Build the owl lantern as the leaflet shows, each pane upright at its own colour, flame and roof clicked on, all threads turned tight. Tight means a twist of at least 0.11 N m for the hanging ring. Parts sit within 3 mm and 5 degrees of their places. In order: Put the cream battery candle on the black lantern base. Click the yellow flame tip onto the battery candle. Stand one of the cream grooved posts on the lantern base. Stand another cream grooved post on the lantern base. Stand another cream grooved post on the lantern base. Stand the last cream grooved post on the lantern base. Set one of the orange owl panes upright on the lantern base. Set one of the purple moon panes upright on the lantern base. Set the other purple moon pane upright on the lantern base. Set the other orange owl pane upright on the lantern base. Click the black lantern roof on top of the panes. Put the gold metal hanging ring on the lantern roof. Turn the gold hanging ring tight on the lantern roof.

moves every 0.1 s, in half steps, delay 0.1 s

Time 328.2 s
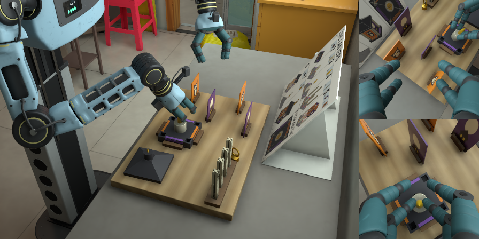C538 R497673476539586532563500423024t519480631i519520631m481512632r481488632e409642426 L521649518512587452403500475060t519538631i519462631m481462631r481538631e472614607

hold
hold
hold
Rm500505500r500495500
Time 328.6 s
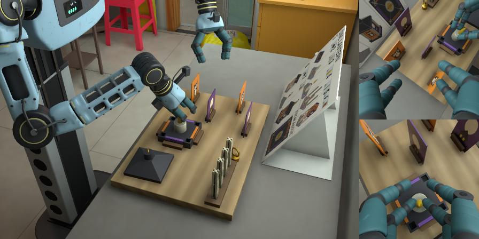C538 R498672476539587532563500423024t519480631i519520631m481512632r481488632e409642426 L521650518512587452403500475060t519538631i519462631m481462631r481538631e472614607

Rm500510500r500490500
R498498499m500509499r500491499
Rm500510499r500490499
Rm500503499r500496499
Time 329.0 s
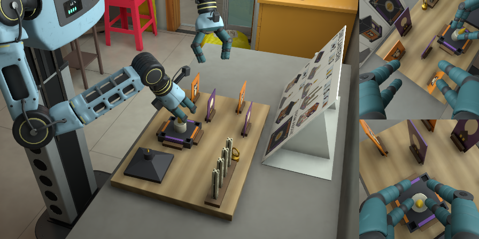C538 R498672476539586532563500423024t519480631i519520631m481520632r481480632e409642426 L521650518512587452403500475060t519538631i519462631m481462631r481538631e472614607

Rr500499500
Rm500498500r500502500
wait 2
R498482499i500501500m500499500
R498462499e510500503
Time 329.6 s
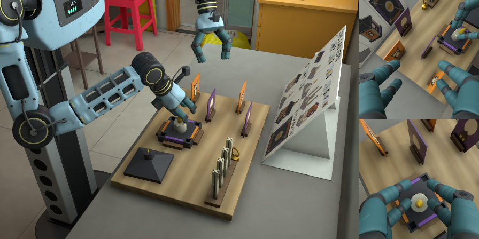C538 R498672476539586532563500423024t519480631i519520631m481521631r481479631e409642426 L521650518512587452403500475060t519538631i519462631m481462631r481538631e472614607

R502432492501494498500e524494497
R512412482501486498500e543486489
R533410457501476498500e560476474
R551420432500470500500e571464466
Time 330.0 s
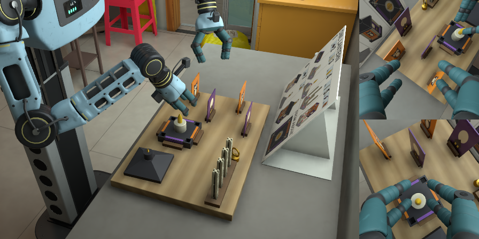C538 R498663476538586533565500424025t519480631i519521631m481521631r481479631e412641425 L521649518512587452403500475060t519538631i519462631m481462631r481538631e472614607

R569440412500464500500e575456459
R578460399502462501500e575450459
R584478393503460499500e575446464
R587490393501460498500e576442471
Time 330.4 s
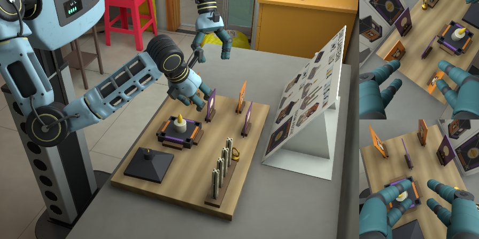C538 R508653463531586540578500438025t519480631i519521631m481521631r481479631e424635419 L521650518512587452403500475060t519538631i519462631m481462631r481538631e472614607

R586504394501462498500e577438481
R582516401501464498500e577434490
R564524421501472498500e563444498
R543528446499482497500
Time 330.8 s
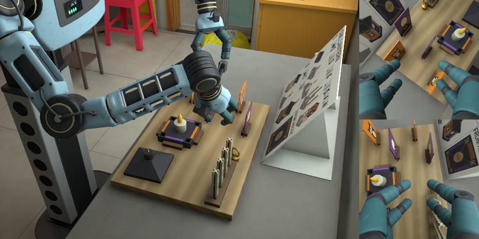C538 R524653445520585548591502459025t519480631i519521631m481521631r481479631e439623415 L521649518512587452403500475060t519538631i519462631m481462631r481538631e472614607

R523522471
hold
hold
R498502499498500499500
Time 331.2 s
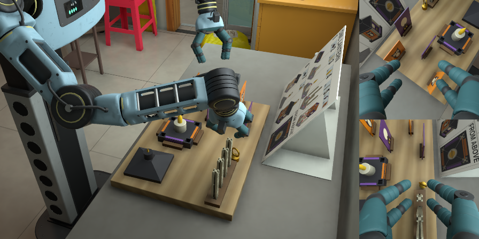C538 R528656440518585549594501465025t519480631i519521631m481521631r481479631e442620416 L521650518512587452403500475060t519538631i519462631m481462631r481538631e472614607

R498500499
hold
hold
R497506501
R498514504
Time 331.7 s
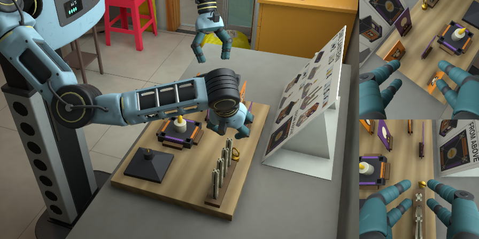C538 R528657439518586549594500465025t519480631i519521631m481521631r481479631e442620416 L521650518512587452403500475060t519538631i519462631m481462631r481538631e472614607

R499528506
R500538509
R500538509
R499532506
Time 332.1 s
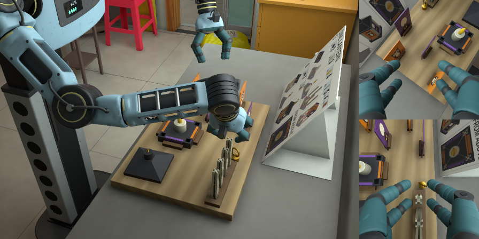C538 R528661440518586549594501465025t519480631i519521631m481521631r481479631e442621416 L521650518512587452403500475060t519538631i519462631m481462631r481538631e472614607

R498518504
hold
R497502501
hold
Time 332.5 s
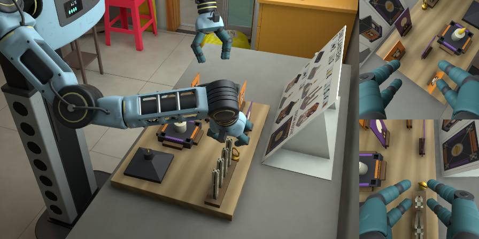C538 R529665441518586549594500465025t519480631i519521631m481521631r481479631e442621417 L521650518512587452403500475060t519538631i519462631m481462631r481538631e472614607

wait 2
Rm500487498r500514498
Rm500486497r500515497
Rm500486497r500515497
Rm500486496r500515495
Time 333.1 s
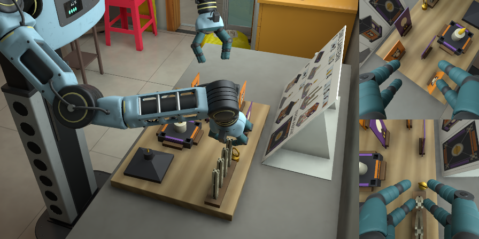C538 R529665441518586549594500465025t519480631i519521631m481513630r481487630e442621417 L521650518512587452403500475060t519538631i519462631m481462631r481538631e472614607

Rm500485495r500516493
Rm500485494
hold
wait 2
R498490499
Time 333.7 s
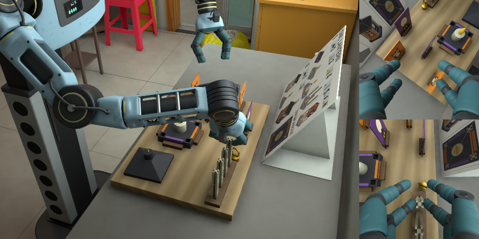C538 R529665441518586548594500465025t519480631i519521631m481513631r481488631e442621417 L521650518512587452403500475060t519538631i519462631m481462631r481538631e472614607

R498480499
R497462501
R495444502
R489428517e502494496
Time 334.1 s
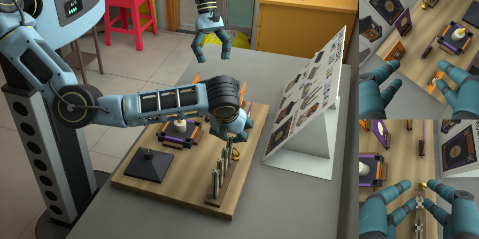C538 R529661441518586548594500465025t519480631i519521631m481513631r481488631e442621417 L521650518512587452403500475060t519538631i519462631m481462631r481538631e472614607

R479420534
R468430562
R454448587
R445472607
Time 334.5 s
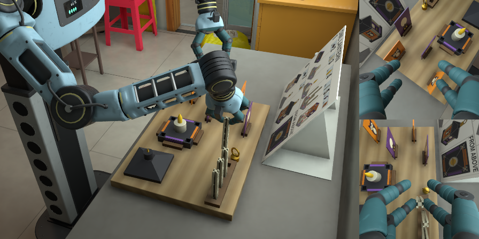C538 R526649447518586548593500464025t519480631i519521631m481513631r481488631e441621416 L521650518512587452403500476060t519538631i519462631m481462631r481538631e472614607

R439490615e476540530
R440508617e475542537
R440520617e473542540
R443532612e472538537
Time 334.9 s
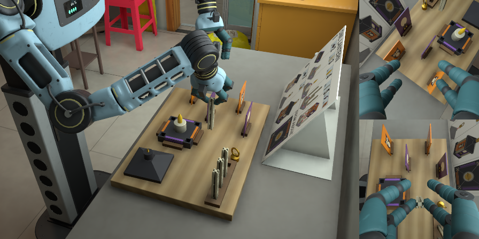C538 R517648466518586548593500464025t519480631i519521631m481513631r481488631e438627420 L521650518512587452403500476060t519538631i519462631m481462631r481538631e472614607

R447540601e472536537
R459542574
R475538546
R486526522
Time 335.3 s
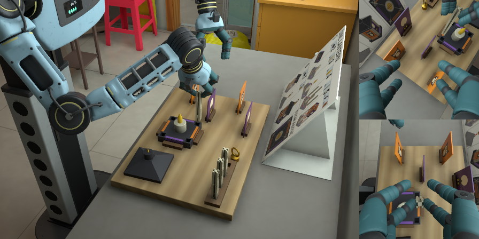C538 R509655481518586548593500465025t519480631i519521631m481513631r481488631e433633426 L521650518512587452403500475060t519538631i519462631m481462631r481538631e472614607

hold
hold
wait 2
R496502498501500498500
R496504498500502496500
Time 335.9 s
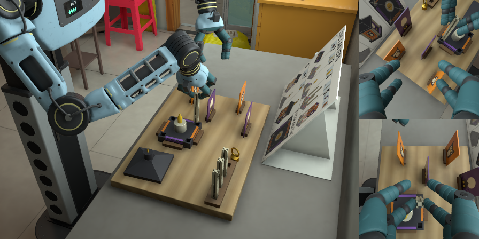C538 R508657483518586548594500465025t519480631i519521631m481513631r481488631e432634427 L521650518512587452403500475060t519538631i519462631m481462631r481538631e472614607

R496508498499502493500
R496510498
R496512498
R496514498
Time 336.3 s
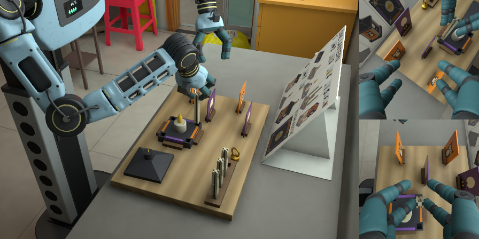C538 R508658483521585548593498464025t519480631i519521631m481513631r481488631e430635426 L521650518512587452403500475060t519538631i519462631m481462631r481538631e472614607

R498514499
R498514499
R498514499
R496514498
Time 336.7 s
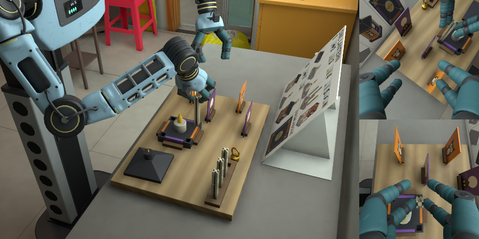C538 R508661483521585548593497464025t519480631i519521631m481513631r481489631e429635426 L521650518512587452403500475060t519538631i519462631m481462631r481538631e472614607

R496514498
hold
hold
hold
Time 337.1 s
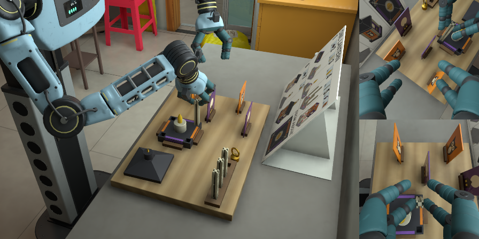C538 R508663483521585548593497464025t519480631i519521631m481513631r481489631e429635426 L521650518512587452403500475060t519538631i519462631m481462631r481538631e472614607

hold
Rm500505500r500495500
Rm500510499r500491499
Rm500508498r500492498
Rm500510499r500491499
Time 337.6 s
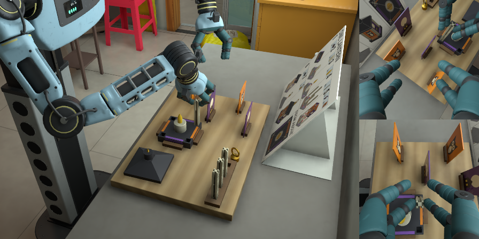C538 R508663483521585548593497464025t519480631i519521631m481516631r481486630e429635426 L521650518512587452403500475060t519538631i519462631m481462631r481538631e472614607

Rm500504500r500494500
Rm500502501r500497502
Rm500499501
hold
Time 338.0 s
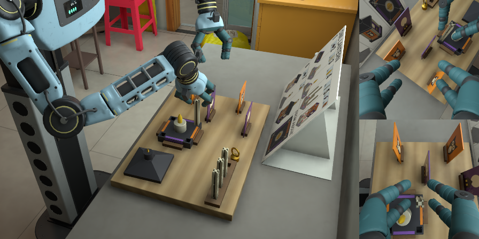C538 R508663483521585548593497464025t519480631i519521631m481524630r481477631e429635426 L521650518512587452403500475060t519538631i519462631m481462631r481538631e472614607

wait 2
R498480499m500498500r500502500
R499456497
R502430483e523484496
R509416464e527478488
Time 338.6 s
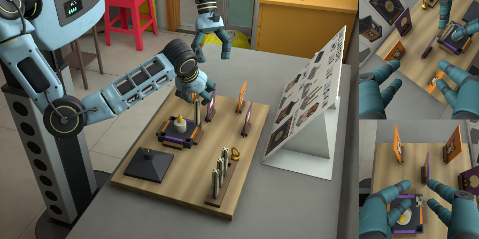C538 R508661483521585548593497464025t519480631i519521631m481522631r481479631e429635426 L521650518512587452403500475060t519538631i519462631m481462631r481538631e472614607

R519424428501500503500e527472476
R530442396e526468462
R538468373e518466455
R541488360499498502500e514466453
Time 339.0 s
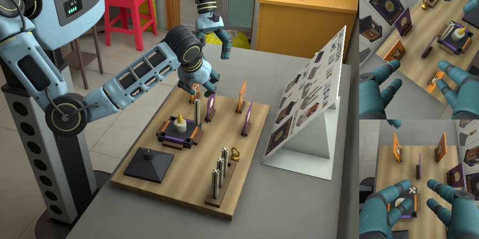C538 R511649474521585548593498464025t519480631i519521631m481521631r481479631e433631422 L521650518512587452403500475060t519538631i519462631m481462631r481538631e472614607

R542504359e513464457
R542516359499500502500e515464460
R542528361e518462467
R540538366499500502500e521462475
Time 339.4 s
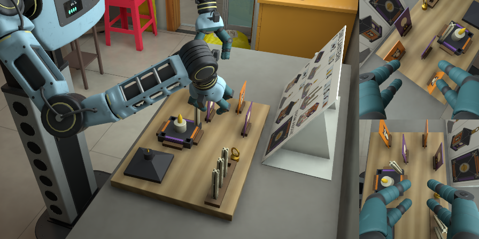C538 R518648451519585548594499465025t519480631i519521631m481521631r481479631e435625415 L521649518512587452403500475060t519538631i519462631m481462631r481538631e472614607

R532542392
R522540423
R512530458
hold
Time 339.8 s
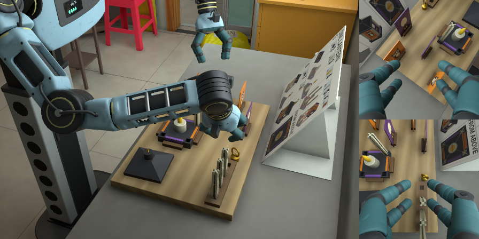C538 R524655432518585549594501465025t519480631i519521631m481521631r481479631e438620412 L521650518512587452403500475060t519538631i519462631m481462631r481538631e472613607

hold
hold
hold
hold
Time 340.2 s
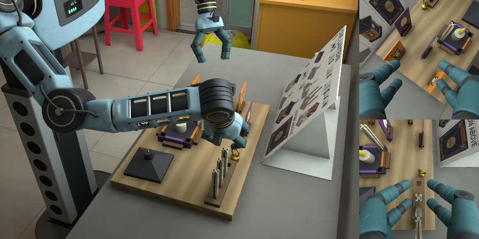C538 R525657430518586548594500465025t519480631i519521631m481521631r481479631e439620412 L521649518512587452403500475060t519538631i519462631m481462631r481538631e472613607

R497506501
R498514504
R498528508
R499538511
R500538509
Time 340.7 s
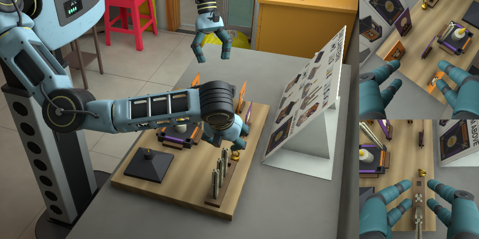C538 R525659430518586548594500465025t519480631i519521631m481521631r481479631e439620412 L521649518512587452403500475060t519538631i519462631m481462631r481538631e472613607

R499530506
R500518504
hold
hold
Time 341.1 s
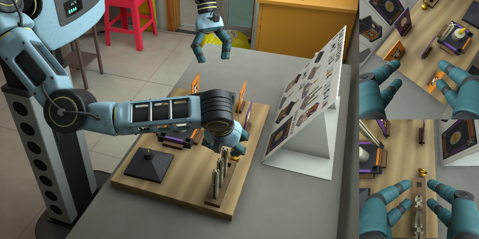C538 R525664432518586548594500465025t519480631i519521631m481521631r481479631e439621413 L521650518512587452403500475060t519538631i519462631m481462631r481538631e472613607

hold
hold
Rm500488499r500513498
Rm500487498r500514497
Rm500486497r500514497
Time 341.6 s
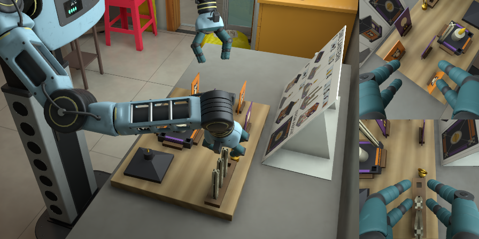C538 R525665432518586548594500465025t519480631i519521631m481516630r481484631e439621413 L521650518512587452403500475060t519538631i519462631m481462631r481538631e472613607

Rm500486496r500514496
Rm500485495r500515495
Rr500515494
hold
Rm500485494
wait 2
R497490501
R497478501
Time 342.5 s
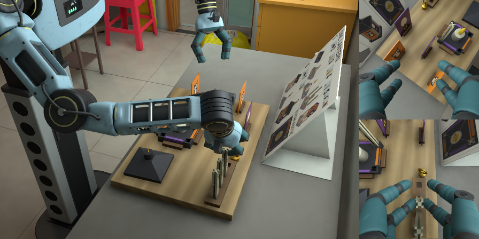C538 R525665432518586548594500465025t519480631i519521631m481513631r481488631e439621413 L521650518512587452403500475060t519538631i519462631m481462631r481538631e472613607

R497460501
R492444507
R478434531e490506497
R461428558e481518501
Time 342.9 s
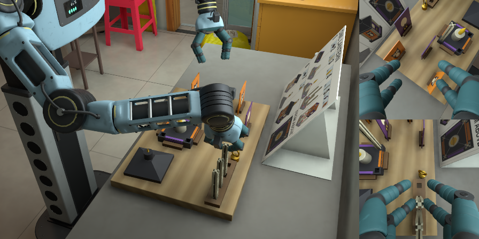C538 R525660432518586548594500465025t519480631i519521631m481513631r481488631e439620412 L521650518512587452403500475060t519538631i519462631m481462631r481538631e472613607

R444430585e474528506
R431432604e472530510
R425440614e475532516
R423446619e481530522
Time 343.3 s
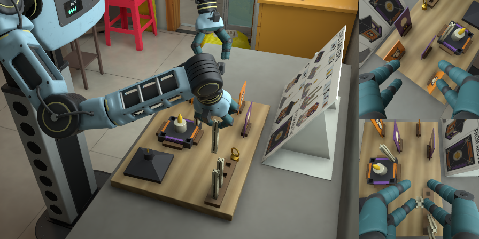C538 R518649444519586547593499464025t519480631i519521631m481513631r481488631e434624412 L521650518512587452403500476060t519538631i519462631m481462631r481538631e472614607

R421452623e487528527
R420456625e491518520
R419468626e496512516
R418480628
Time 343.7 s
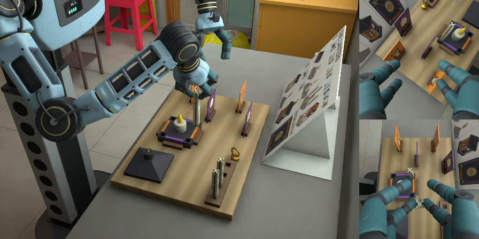C538 R506640463519586547593499464025t519480631i519521631m481513631r481488631e431629416 L521650518512587452403500476060t519538631i519462631m481462631r481538631e472614607

R421504623
R427528611
R446564582
R464590553e454532518
